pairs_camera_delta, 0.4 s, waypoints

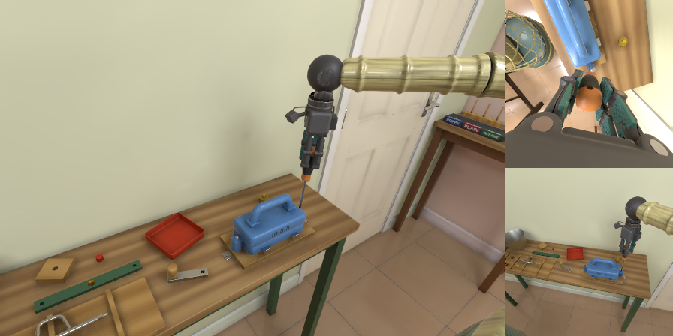R 161 -28 826, -6 85 52, 6 -52 85, 32. Base. Camera 1514, 7 -84 -53

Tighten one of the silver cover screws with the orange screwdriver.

position x=+1 y=+0 z=+1 rotation rx=+3.5 ry=-41.1 rz=-25.5 grip=-9 | base forward=+0 left=+0 turn_left=+0.0
